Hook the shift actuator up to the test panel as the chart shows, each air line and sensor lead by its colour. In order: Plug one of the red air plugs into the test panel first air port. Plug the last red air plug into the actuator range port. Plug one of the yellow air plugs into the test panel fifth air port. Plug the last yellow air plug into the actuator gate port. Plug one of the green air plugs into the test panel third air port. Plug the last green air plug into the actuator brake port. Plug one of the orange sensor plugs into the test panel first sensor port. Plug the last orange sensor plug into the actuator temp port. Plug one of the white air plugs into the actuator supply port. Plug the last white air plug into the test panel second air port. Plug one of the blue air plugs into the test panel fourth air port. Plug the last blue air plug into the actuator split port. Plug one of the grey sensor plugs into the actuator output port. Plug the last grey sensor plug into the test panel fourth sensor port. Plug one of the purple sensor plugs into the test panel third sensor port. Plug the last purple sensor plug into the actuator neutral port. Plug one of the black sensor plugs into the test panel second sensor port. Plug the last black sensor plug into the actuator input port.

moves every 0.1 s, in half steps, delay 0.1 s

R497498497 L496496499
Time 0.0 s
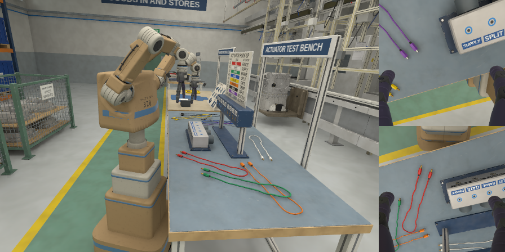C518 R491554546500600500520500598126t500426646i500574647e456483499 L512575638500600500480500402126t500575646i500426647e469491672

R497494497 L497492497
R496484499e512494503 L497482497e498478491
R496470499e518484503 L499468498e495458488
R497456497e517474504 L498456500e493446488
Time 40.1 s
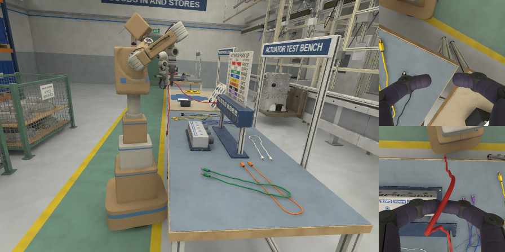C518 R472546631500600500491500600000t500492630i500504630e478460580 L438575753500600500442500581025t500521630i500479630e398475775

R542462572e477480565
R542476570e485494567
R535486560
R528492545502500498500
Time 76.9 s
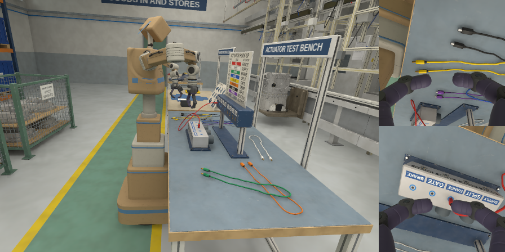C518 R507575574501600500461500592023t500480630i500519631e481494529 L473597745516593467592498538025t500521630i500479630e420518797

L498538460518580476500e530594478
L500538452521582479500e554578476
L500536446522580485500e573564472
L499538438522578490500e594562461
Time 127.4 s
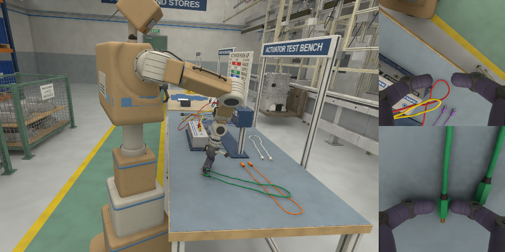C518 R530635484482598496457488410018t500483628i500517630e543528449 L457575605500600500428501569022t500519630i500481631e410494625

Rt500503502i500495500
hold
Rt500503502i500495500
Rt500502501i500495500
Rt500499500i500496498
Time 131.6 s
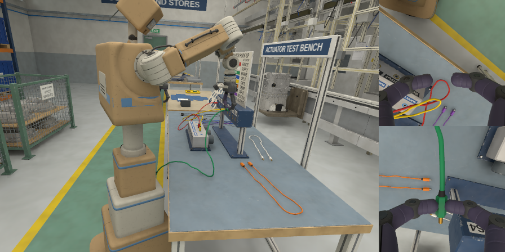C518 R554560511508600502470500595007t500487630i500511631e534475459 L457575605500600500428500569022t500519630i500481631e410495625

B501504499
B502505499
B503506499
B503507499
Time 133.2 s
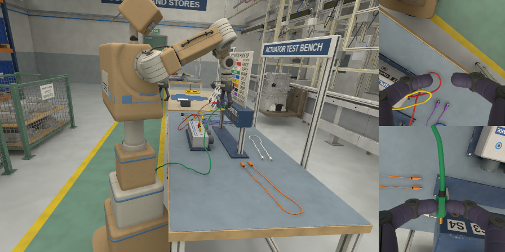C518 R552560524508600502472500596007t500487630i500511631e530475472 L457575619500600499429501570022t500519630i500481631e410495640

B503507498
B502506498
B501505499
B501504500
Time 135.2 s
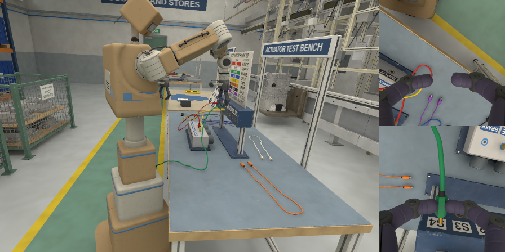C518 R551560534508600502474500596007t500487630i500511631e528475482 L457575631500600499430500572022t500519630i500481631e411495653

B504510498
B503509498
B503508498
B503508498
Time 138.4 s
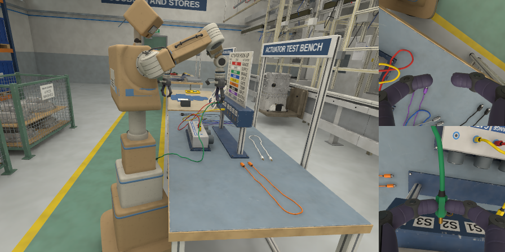C518 R548560555508600502477500597007t500487630i500511631e524475504 L458575655500600500433500574022t500519630i500481631e412494679

B501503500
hold
B500501500
B501501499
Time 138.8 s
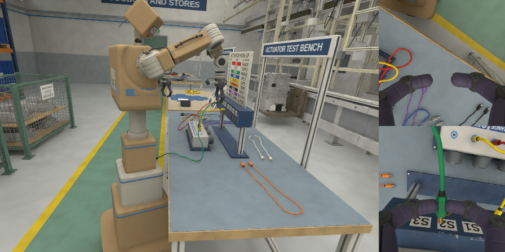C518 R548560556508600502477500597007t500487630i500511631e523475505 L458576657500600499433501574022t500519630i500481631e412495679

B501502499
B501504499
B501505499
B502506499
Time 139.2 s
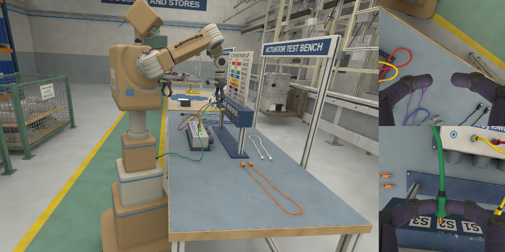C518 R548560557508600502478500597007t500487630i500511631e523475506 L458575658500600500433500574022t500519630i500481631e413495681

B503506499
B503507498
B503509498
B503509498
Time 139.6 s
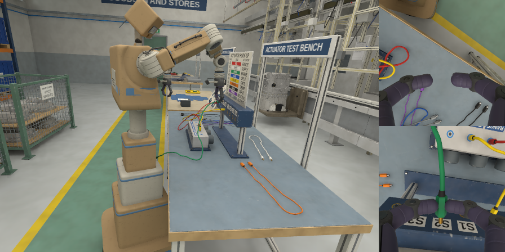C518 R548560559508600502478500598007t500487630i500511631e523475509 L459575661500600500434500575022t500519630i500481631e413495685

B503509498
B503510498
B503510498
B504511498
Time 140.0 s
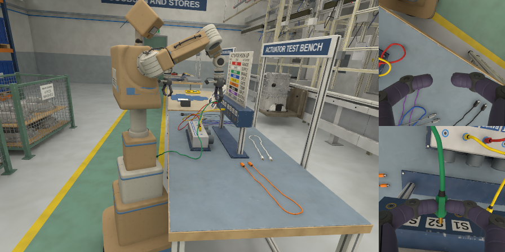C518 R547560562508600502478500598007t500487630i500511631e522475511 L459575664500600499434501575022t500519630i500481631e413495688

B504510498
B503510498
B503509498
B503509498
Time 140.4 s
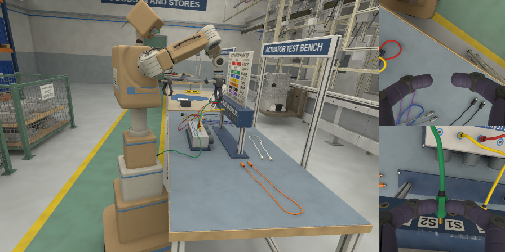C518 R547561567508600502479500598007t500487630i500511631e521475516 L459575669500600499434500576022t500519630i500481631e414495693

B503508498
B503507498
B502506499
B502505499
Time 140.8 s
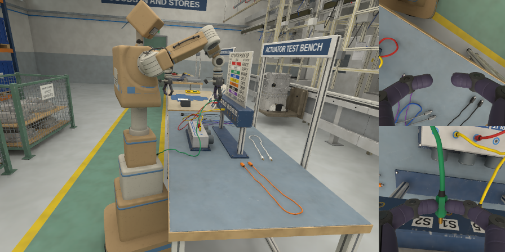C518 R547560569508600502480500598007t500487630i500511631e521475519 L459575672500600499435501576022t500519630i500481631e414494697

B501504499
B501503499
hold
hold
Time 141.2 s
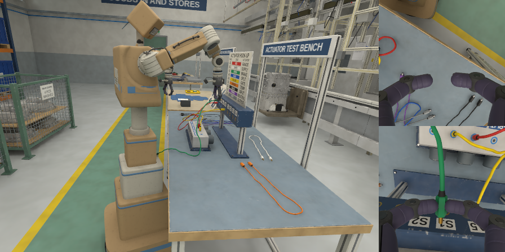C518 R547560571508600502480500598007t500487630i500511631e521475520 L459575674500600499435500576022t500519630i500481631e414494698

B500501500
B501502500
B501504499
B502505499
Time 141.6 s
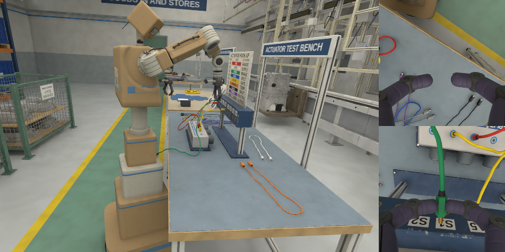C518 R547560571508600502480500598007t500487630i500511631e521475521 L459575674500600500435500576022t500519630i500481631e414495699

B502506499
B502507498
B503508498
B503508498
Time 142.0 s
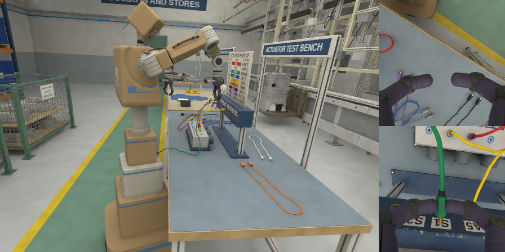C518 R546560573508600502480500598007t500487630i500511631e520475523 L460575677500600499435500576022t500519630i500481631e415495701

B503509498
B503510498
B504510498
B504510498
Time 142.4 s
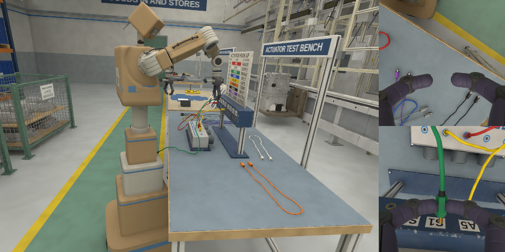C518 R546560576508600502481500598007t500487630i500511631e520475526 L460575681500600500436500577022t500519630i500481631e415495705

B504510498
B503510498
B503510498
B503509498
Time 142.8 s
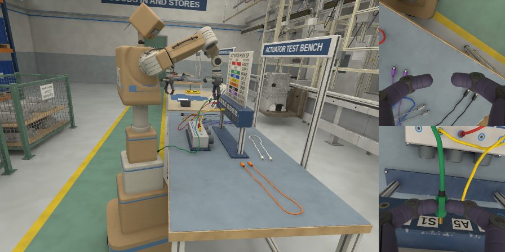C518 R546560581508600501482500598007t500487630i500511631e519475531 L461575686500600499436500577022t500519630i500481631e416495711

B503508498
B503508498
B503507498
B502506499
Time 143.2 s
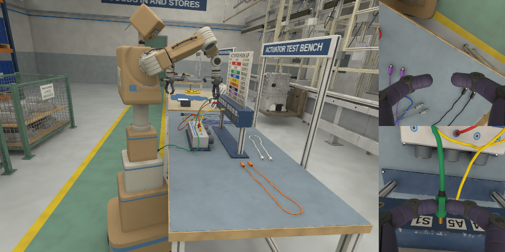C518 R546560583508600502482500598007t500487630i500511631e519475534 L461575689500600500437500578022t500519630i500481631e417494714

B501505499
B501504499
hold
hold
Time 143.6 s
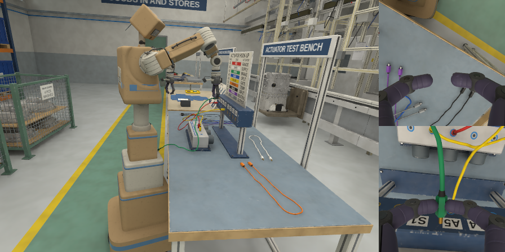C518 R546560586508600501482500598007t500487630i500511631e518475536 L461575691500600499437501578022t500519630i500481631e417494716

B500501500
B501502500
B501503499
B501504499
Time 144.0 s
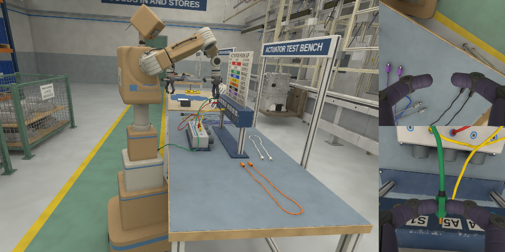C518 R546560586508600502482500598007t500487630i500511631e518475537 L461575691500600500437500578022t500519630i500481631e417495717

B502505499
B503506499
B503507498
B502508498
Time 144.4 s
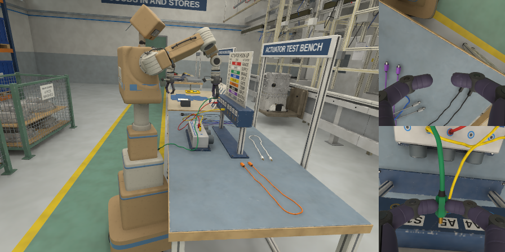C518 R546560588508600501483500598007t500487630i500511631e518475538 L461575694500600499437501578022t500519630i500481631e417495719

B503509498
B503509498
B503510498
B504510498
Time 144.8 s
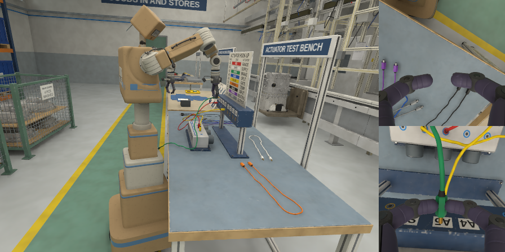C518 R545560591508600501483500599007t500487630i500511631e518475541 L462575697500600499438501578022t500519630i500481631e418495723

B504510498
B503510498
B503510498
B504510498
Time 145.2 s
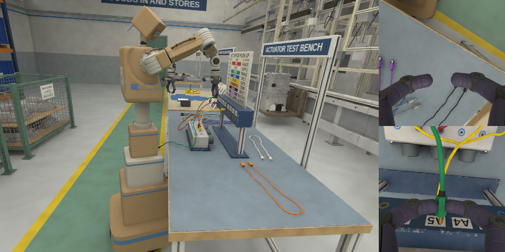C518 R545561595508600501484500599007t500487630i500511631e517475546 L463575702500600499438500579022t500519630i500481631e419495728

B503509498
B503508498
B503507498
B502506499
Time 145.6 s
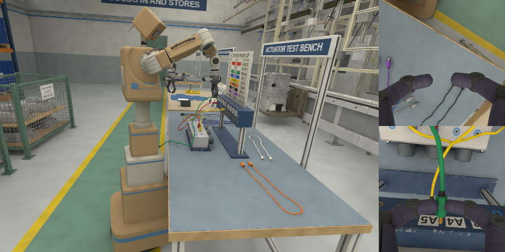C518 R545560598508600501485500599007t500487630i500511631e517475549 L463575705500600499439501579022t500519630i500481631e419495731

B501505499
B501504499
B501503499
hold
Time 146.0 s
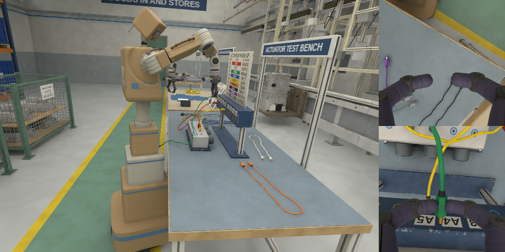C518 R545560600508600501485500599007t500487630i500511631e517475551 L463575708500600499439501579022t500519630i500481631e420494734

hold
B501501500
B501503500
B501504499
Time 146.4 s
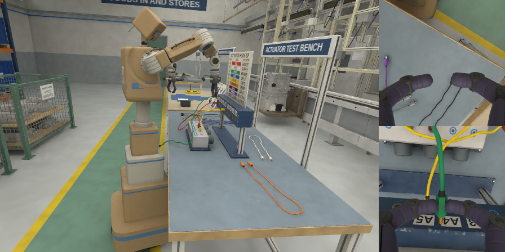C518 R545560600508600501485500599007t500487630i500511631e517475552 L463575708500600500439500579022t500519630i500481631e420495735

B502505499
B502506499
B502507499
B503508498
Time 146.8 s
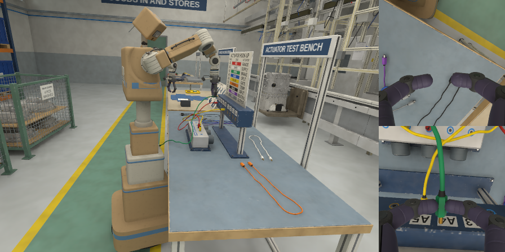C518 R545560603508600501485500599007t500487630i500511631e516475554 L464575711500600499439501579022t500519630i500481631e420495737

B503509498
B503509498
B504509498
B504510498
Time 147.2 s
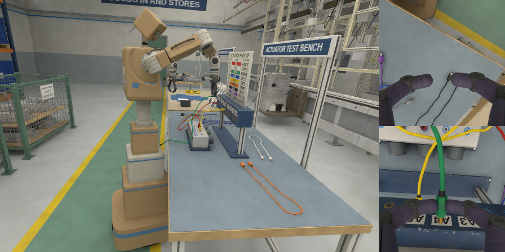C518 R545560606508600501486500599007t500487630i500511631e516475558 L464575714500600499440501580022t500519630i500481631e421495742

B503510498
B503510497
B504510497
B504510498
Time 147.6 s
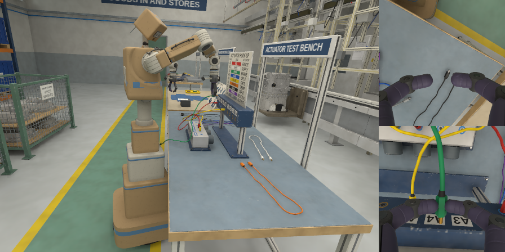C518 R545560609508600501486500599007t500487630i500511631e516475560 L465575718500600499440500580022t500519630i500481631e421495745

B503509499
B503508498
B503508498
B502507499
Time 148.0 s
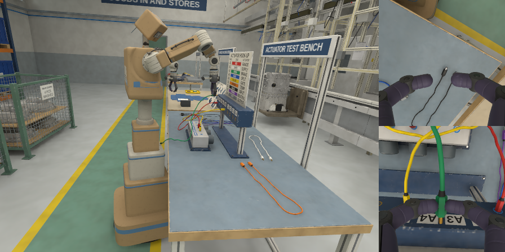C518 R545560613508600501487500599007t500487630i500511631e515475565 L466575722500600499441501581022t500519630i500481631e423495750

B501505499
B501504499
B501503499
hold
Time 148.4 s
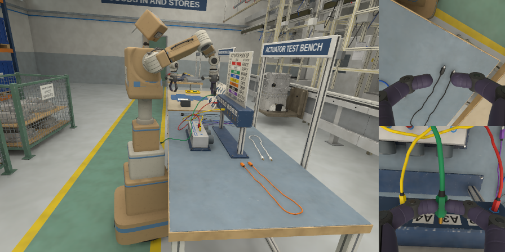C518 R545560615508600501487500599007t500487630i500511631e515475566 L466575724500600499441500581022t500519630i500481631e423494752

B501501500
B501502500
B501504499
B502506499
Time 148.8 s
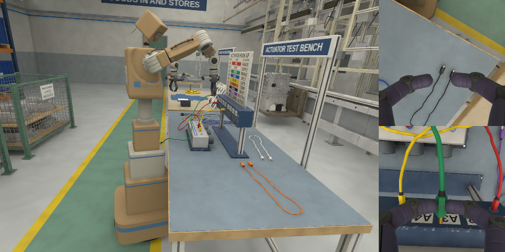C518 R545560615508600501487500599007t500487630i500511631e515475567 L466575725500600500441500581022t500519630i500481631e423494752

B503507498
B503508498
B503509498
B503509498
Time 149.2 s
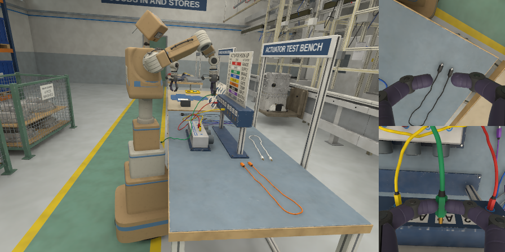C518 R545560618508600501488500599007t500487630i500511631e515475571 L467575728500600499442500581022t500519630i500481631e424495757

B503508498
B502507499
B502505499
B501503499
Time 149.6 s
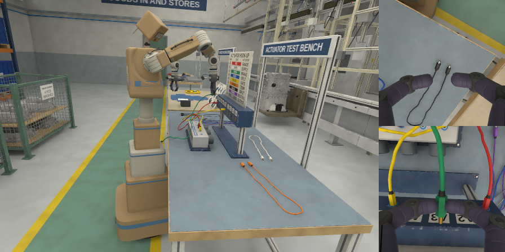C518 R545560621508600501488500599007t500487630i500511631e515475573 L467575731500600499442501581022t500519630i500481631e424495759

hold
hold
R505528493501500504500
R515558492499500508500
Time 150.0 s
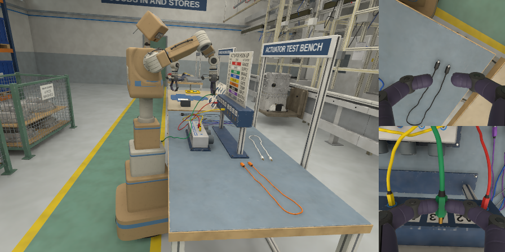C518 R545560621508600501489500599007t500487630i500511631e515475573 L467575732500600500442500582022t500519630i500481631e425494760

R517574494499502510500i500492496
R516572496499502510500t500508495i500490495
R516560498499500508500t500509494i500489493
R516544500i500487492
